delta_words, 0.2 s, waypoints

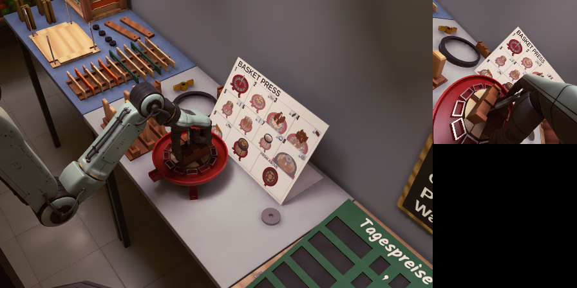R -60 977 934, 9 99 -13, 80 1 60, 58, tips 20 3 149, 19 107 150, 8 54 75, -14 52 68. Base. Camera 1103, 0 72 70, 100 0 0

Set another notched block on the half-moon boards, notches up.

R cw 1 close 2t500500501i500501500m500500500r500500500 B500500500
